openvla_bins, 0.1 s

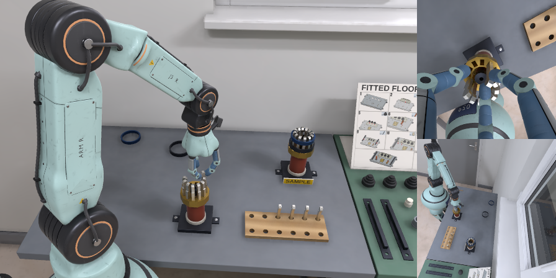R -19 90 1023, 3 76 65, 46 57 -68, 25, tips 0 -34 147, 13 5 149, -12 4 149. Base. Camera 1755, -1 -79 -62

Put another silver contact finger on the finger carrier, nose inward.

128 129 129 128 128 128 17 128 128 128 128 128 128 128 128 128 128 128 128
